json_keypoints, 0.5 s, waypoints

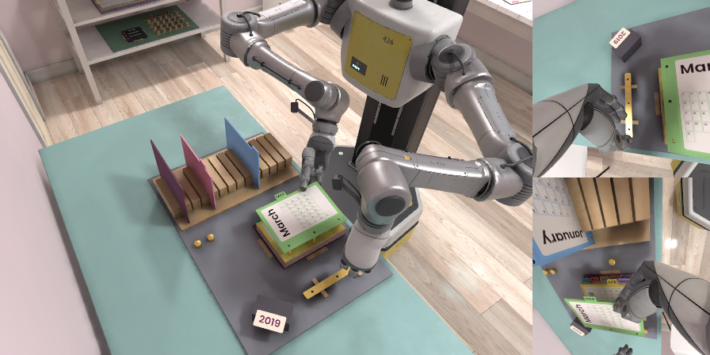R 602 200 90, 81 57 -16, -10 -14 -99, 0, tips 18 45 133, 18 57 135, 7 48 68, -11 46 60. L 634 402 94, -51 -23 -83, -75 -36 56, 32, tips 15 -27 134, 25 -75 135, 7 -75 135, -11 -44 71. Base. Camera 1092 633 853, -43 -51 -75, -77 64 1
{"right": {"points": [505.2, 131.6, 109.2, 602.8, 201.5, 100.1, 600.9, 198.7, 80.3], "thumb": [17.7, 44.6, 133.1], "index": [18.2, 56.5, 135.1], "middle": [7.0, 48.4, 68.0], "ring": [-10.8, 46.5, 59.9]}, "left": {"points": [695.3, 429.0, 193.7, 614.8, 392.2, 108.5, 653.9, 410.9, 79.5], "thumb": [14.6, -26.5, 134.3], "index": [25.4, -75.1, 135.1], "middle": [6.6, -74.7, 135.3], "ring": [-10.8, -43.6, 71.2]}, "base": [0.0, 0.0, 0.000]}

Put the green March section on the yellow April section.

{"right": {"points": [504.5, 128.9, 93.7, 601.5, 199.8, 86.1, 599.7, 197.3, 66.3], "thumb": [23.7, 84.6, 109.1], "index": [27.1, 15.0, 106.5], "middle": [6.9, 47.5, 68.4], "ring": [-10.7, 45.2, 61.5]}, "left": {"points": [695.2, 429.4, 193.5, 614.7, 392.2, 108.6, 653.8, 411.1, 79.3], "thumb": [14.5, -26.4, 133.9], "index": [25.4, -75.3, 135.2], "middle": [6.6, -75.5, 135.4], "ring": [-10.7, -43.4, 72.3]}, "base": [0.1, 0.0, 0.001]}
